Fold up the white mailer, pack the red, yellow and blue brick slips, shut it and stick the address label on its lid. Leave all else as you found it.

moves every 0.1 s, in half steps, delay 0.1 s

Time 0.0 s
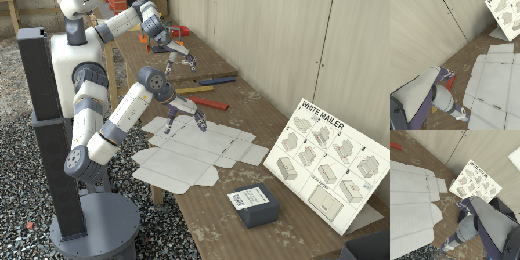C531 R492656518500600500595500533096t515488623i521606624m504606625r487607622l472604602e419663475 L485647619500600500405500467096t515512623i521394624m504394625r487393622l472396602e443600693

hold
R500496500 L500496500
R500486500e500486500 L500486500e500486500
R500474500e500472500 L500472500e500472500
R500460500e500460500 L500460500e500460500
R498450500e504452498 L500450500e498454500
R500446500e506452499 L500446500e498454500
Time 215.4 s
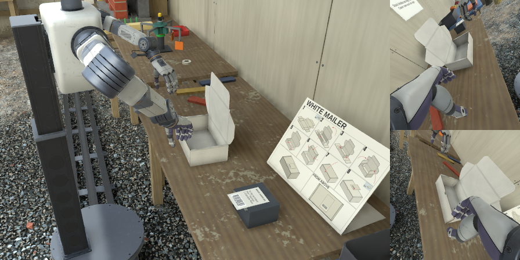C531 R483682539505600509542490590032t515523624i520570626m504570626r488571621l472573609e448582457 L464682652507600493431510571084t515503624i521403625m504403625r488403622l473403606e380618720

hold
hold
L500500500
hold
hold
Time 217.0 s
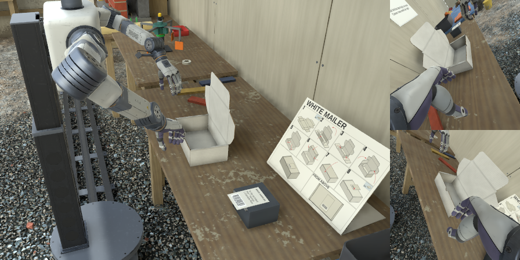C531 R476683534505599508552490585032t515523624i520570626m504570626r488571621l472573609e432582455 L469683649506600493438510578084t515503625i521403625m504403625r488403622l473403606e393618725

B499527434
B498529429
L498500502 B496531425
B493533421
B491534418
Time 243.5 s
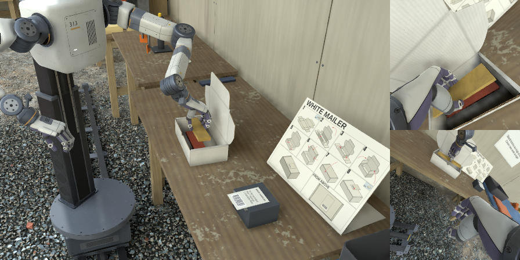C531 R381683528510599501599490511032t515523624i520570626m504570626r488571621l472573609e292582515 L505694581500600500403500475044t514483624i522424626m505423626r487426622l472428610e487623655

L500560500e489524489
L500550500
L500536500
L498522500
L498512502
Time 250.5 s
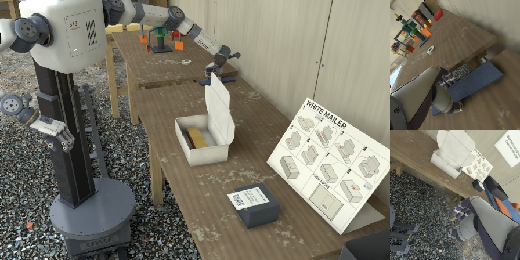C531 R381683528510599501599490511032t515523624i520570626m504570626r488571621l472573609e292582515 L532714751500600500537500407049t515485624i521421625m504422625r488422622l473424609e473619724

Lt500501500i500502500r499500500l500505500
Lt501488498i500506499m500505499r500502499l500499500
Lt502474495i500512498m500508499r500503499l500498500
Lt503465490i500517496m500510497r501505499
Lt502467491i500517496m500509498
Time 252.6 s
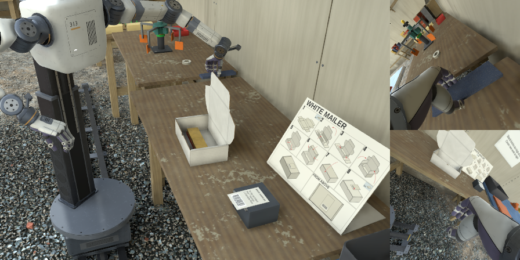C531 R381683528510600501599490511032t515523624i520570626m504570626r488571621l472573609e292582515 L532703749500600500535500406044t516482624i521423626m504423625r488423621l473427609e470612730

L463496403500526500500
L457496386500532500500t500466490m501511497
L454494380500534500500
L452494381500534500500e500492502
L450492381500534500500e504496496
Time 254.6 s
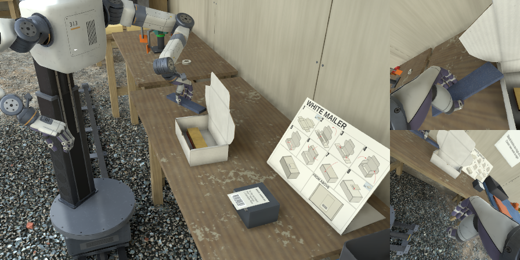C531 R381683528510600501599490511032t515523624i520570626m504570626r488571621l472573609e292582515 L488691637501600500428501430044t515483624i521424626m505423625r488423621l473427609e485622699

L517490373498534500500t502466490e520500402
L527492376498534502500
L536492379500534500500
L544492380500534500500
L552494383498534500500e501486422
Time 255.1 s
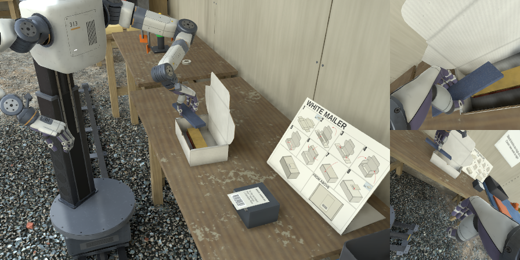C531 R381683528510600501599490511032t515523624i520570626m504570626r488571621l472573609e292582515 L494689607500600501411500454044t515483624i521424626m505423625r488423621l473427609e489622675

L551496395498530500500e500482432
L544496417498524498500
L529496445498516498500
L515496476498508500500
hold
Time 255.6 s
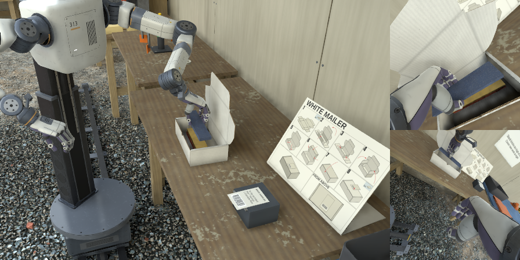C531 R381683528510600501599490511032t515523624i520570626m504570626r488571621l472573609e292582515 L503689585500600501404500473044t515483624i521424626m505423625r488423621l473427609e489620659

hold
hold
L500516500
L500536500
L500550500500498500500
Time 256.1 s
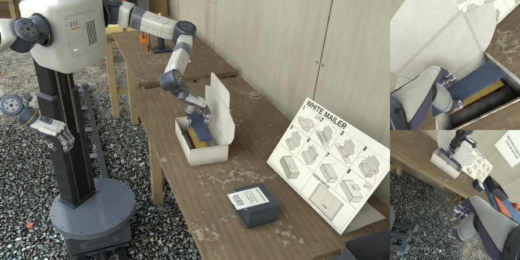C531 R381683528510599501599490511032t515523624i520570626m504570626r488571621l472573609e292582515 L504691585500600500404500473044t515483624i521424626m505423625r488423621l473427609e489620659

L500552500
L500550500
L500546500e493516493
L498536500
L500524500
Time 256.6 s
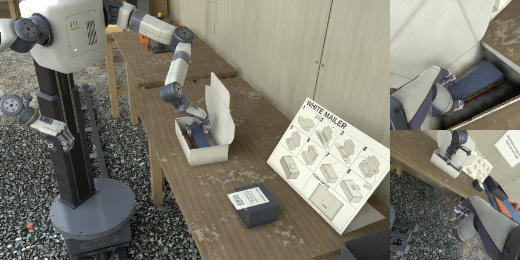C531 R381683528510599501599490511032t515523624i520570626m504570626r488571621l472573609e292582515 L504703585500600500404500473044t515483624i521424626m505423625r488423621l473427609e486627657

L500512502
L500504502
hold
hold
L500500500t502474494i499515497m500508498r500503500
Lt500491499i500505500m500503500r500501500
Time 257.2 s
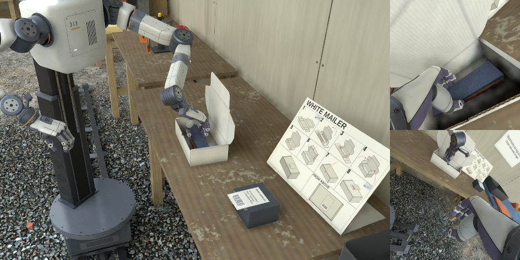C531 R381683528510599501599490511032t515523624i520570626m504570626r488571621l472573609e292582515 L504706585500600500404500473044t515483624i521424626m505423625r488423621l473427609e485628656

Lt500501500i500499500m500499500r500499500l500499500
Lt500503500i500497500m500497500r500497500l500496500
Lt500504500i500495500m500495500r500495500l500494500
Lt500512499i500487499m500488499r500489500l500484500
Lt500509500i500492500m500492500r500492500
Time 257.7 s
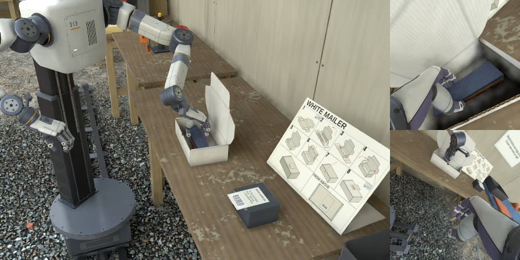C531 R381683528510599501599490511032t515523624i520570626m504570626r488571621l472573609e292582515 L504706585500600500404500473051t515486625i521420626m505420626r488420622l473424609e485628656

Lt500505500
Li500501500
hold
Lt500499500
hold
L500498500
L500484500
L500466500
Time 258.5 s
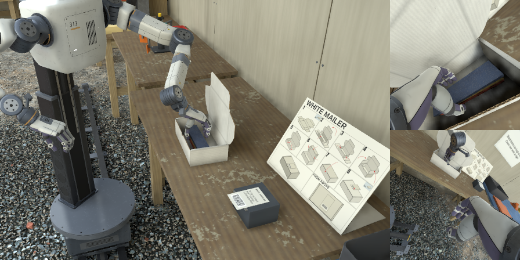C531 R381683528510599501599490511032t515523624i520570626m504570626r488571621l472573609e292582515 L504706585500600500404500473066t515494624i521413625m505412626r488412622l473410609e485628656

L500446500
L498434500
L496428500499496506500e513464510
L492432503498490514500e513462510
L485438504494476530500
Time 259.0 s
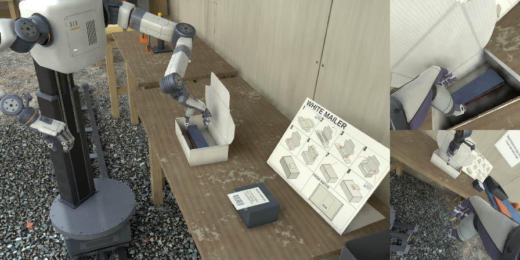C531 R381683528510599501599490511032t515523624i520570626m504570626r488571621l472573609e292582515 L503691586498600500404498471066t515494624i521413625m505412626r488412622l473410609e488622658

L479448510491466543500
L478454514488458553500
L480456516487456555500
L482458518489456557500
L484458518489458555500
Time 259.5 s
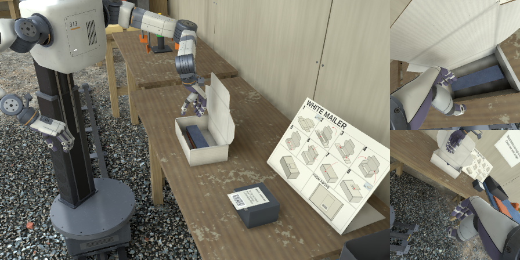C531 R381683528510599501599490511032t515523624i520570626m504570626r488571621l472573609e292582515 L497679588462591485426461446066t515494624i521413625m505412626r488412622l473410609e490619663

L485460520489458555500
L485460520489456555500
L484462520489456555500
L480464520487458555500
L478464518487458555500e493518545
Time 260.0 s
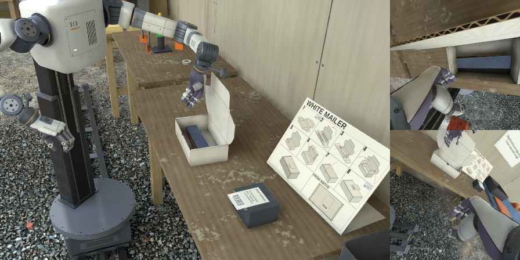C531 R381683528510599501599490511032t515523624i520570626m504570626r488571621l472573609e292582515 L492669591437568461470433432066t515494624i521413625m505412626r488412622l473410609e489622671

L476466515487456555500e492518547
L480466516489456555500
L482468518489458555500
L488466519487458555500
L492468517488458553500
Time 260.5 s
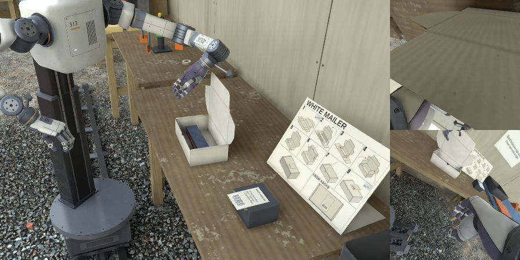C531 R381683528510599501599490511032t515523624i520570626m504570626r488571621l472573609e292582515 L487658595435528429534428440066t515494624i521413625m505412626r488412622l473410609e487627684

L498472516488464547500
L500480514492474535500
L499488508496486520500
L500496502499494508500
hold
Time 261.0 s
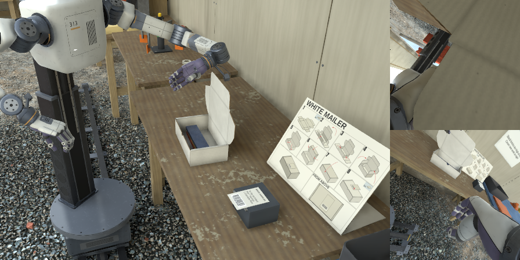C531 R381683528510599501599490511032t515523624i520570626m504570626r488571621l472573609e292582515 L487652597449506414566439456066t515494624i521413625m505412626r488412622l473410609e482632695

hold
hold
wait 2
B502498506
B506494517
B512491529
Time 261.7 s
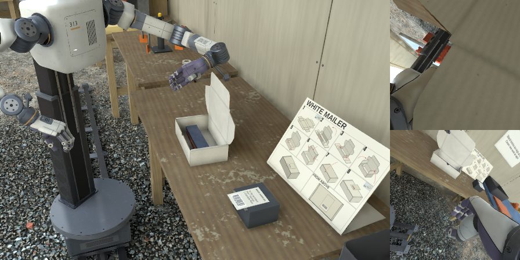C531 R382682528510599501599490511032t515523624i520570626m504570626r488571621l472573609e293582514 L487652598449505414567440457066t515494624i521413625m505412626r488412622l473410609e482632695

B517487540
B520482550
B523479560
B525475567
B526471573
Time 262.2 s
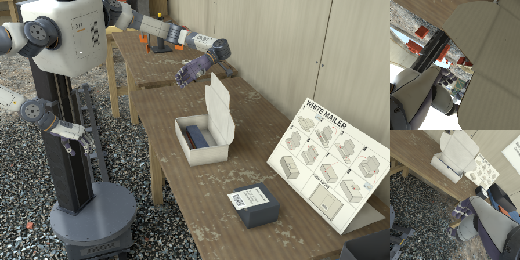C531 R402683521510599502596490527032t515523624i520570626m504570626r488571621l472573609e317582493 L495652606464505407573440468066t515494624i521413625m505412626r488412622l473410609e475632702

B527468577
B526466579
B523465578
B520464577
B517465573
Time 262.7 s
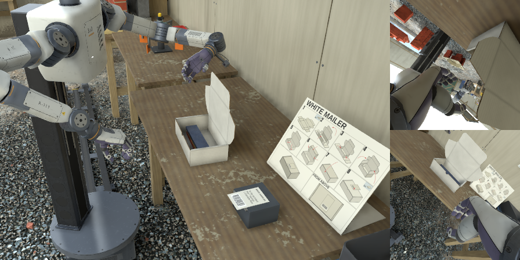C531 R437683514508600505584490553032t515523624i520570626m504570626r488571621l472573609e363582464 L502652622492505400579440490066t515494624i521413625m505412626r488412622l473410609e456632709

B514467567
B510470560
B508474553
B506480542
B503485531
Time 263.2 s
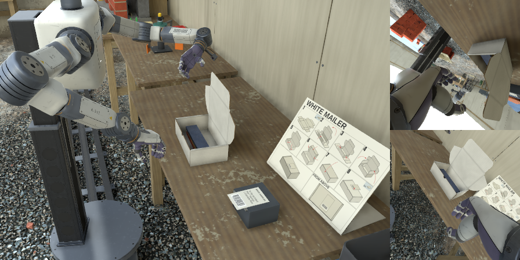C531 R461683515507600507571490570032t515523624i520570626m504570626r488571621l472573609e403582448 L500652634514505401579440508066t515494624i521413625m505412626r488412622l473410609e433632708

B501490520
hold
hold
hold
hold
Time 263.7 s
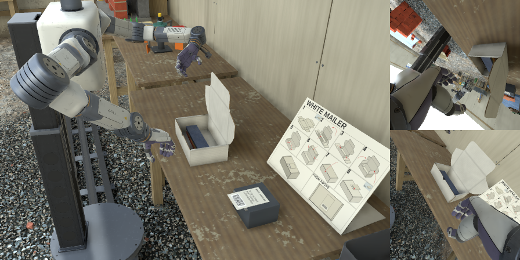C531 R468683516507599508565490576032t515523624i520570626m504570626r488571621l472573609e413582445 L497652639522505403578440515066t515494624i521413625m505412626r488412622l473410609e427632707

hold
hold
L504500496t500494500i500506500m499506500r500506500l500505500
L511500493t500488500i500512500m499512500r500512500l500511500
L517500490t500488500i500512500m500512500r500512500l500511500
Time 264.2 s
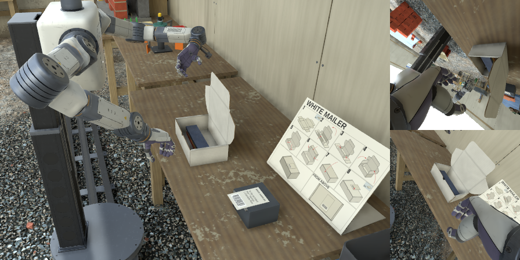C531 R468683516507599507565490576032t515523624i520570626m504570626r488571621l472573609e413582445 L498652638522505403578440515064t515493624i521414625m504413626r488413622l473412609e427632707

L522500486t500489500i500512500m500513500r500512500l499511500
L522500484t500490500m500511500r500510500l500510500
L522500484t500492500i500505500m500506500r500505500l500504500
L522500486t500497500i500504500m500503500r500503500l500504500
L524500487i500501500
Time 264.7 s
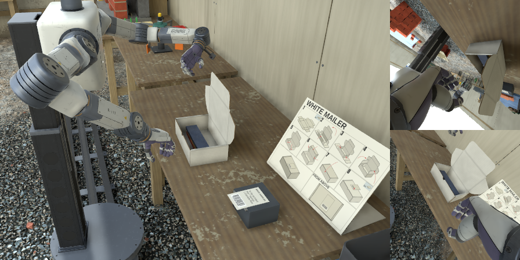C531 R468683516507599507565490576032t515523624i520570626m504570626r488571621l472573609e413582445 L503652635522505403579440514029t515475625i521431625m504432626r488431622l473429609e432633703

L524500485t500495499i500504499m500503499
L524500485t499500500i500501500m500501500
L522500484t500499500
L522500484t500501500m500499500
L522500484
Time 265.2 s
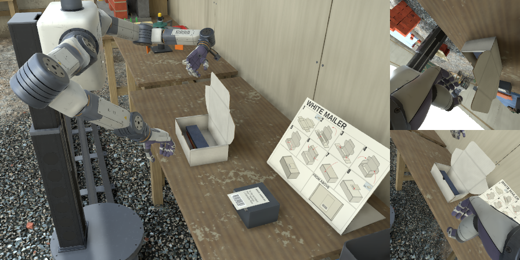C531 R468683516507599507565490576032t515523624i520570626m504570626r488571621l472573609e413582445 L508652632522505403579440514024t515473624i521434625m504434626r488432622l473431609e438633699

L522500486
L520500488
L515500492
L509500495
hold
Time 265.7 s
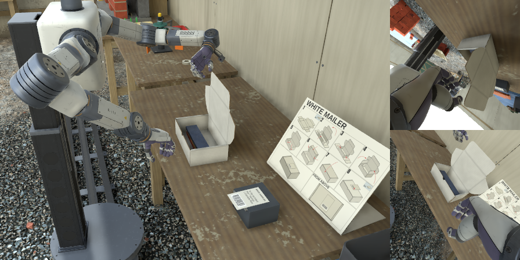C531 R468683516507599507565490576032t515523624i520570626m504570626r488571621l472573609e413582445 L513652628522505403579440514025t515473624i521433625m504433625r488432622l473431609e442633695

hold
hold
L508500487500500498500
L513500471
L517500456500500498500
L516500450
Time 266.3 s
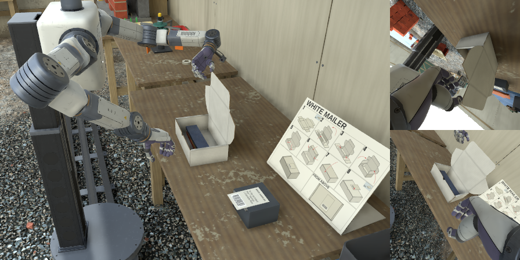C531 R468683516507599507565490576032t515523624i520570626m504570626r488571621l472573609e413582445 L515652626522505403578439514025t515473624i521433625m504433625r488432622l473431609e444633693

L516500448
L512500451500500496500
L502500468507500479500
L490502483511500461500
L482502496514500449500
